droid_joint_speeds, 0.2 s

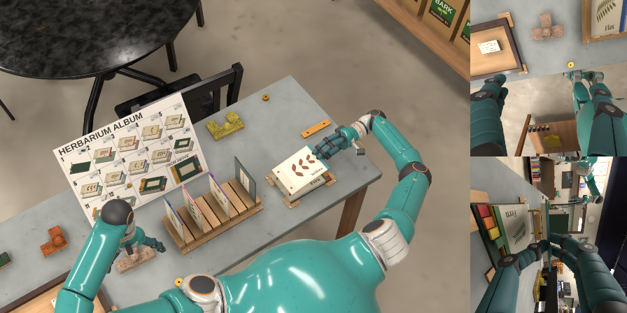R joints 62 61 -42 52 -23 103 73, 498 -271 86, -24 97 -7, -3 6 100, 0, tips 0 -8 144, 12 7 146, -12 6 146. L joints 90 130 -45 136 -53 92 -53, 271 365 243, -1 1 -100, 0 -100 -1, 126, tips 0 75 145, 12 -74 147, -12 -74 147. Torso joints 412. Base. Camera -402 269 1620, 53 -15 -83, -32 -95 -3

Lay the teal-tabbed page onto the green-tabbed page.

[-0.03, -0.03, -0.01, -0.02, -0.01, -0.03, -0.03, 1.00, 0.000, 0.000, 0.000, 0.000, 0.000, 0.000, 0.000, 0.000, 0.000, 0.00, 0.00, 0.00, 0.00, 0.00, 0.00, 0.00, 0.00, 0.000, 0.000, 0.000, 0.000, 0.000, 0.000, 0.000, 0.000, 0.000, 0.000, 0.000, 0.000, 0.00]
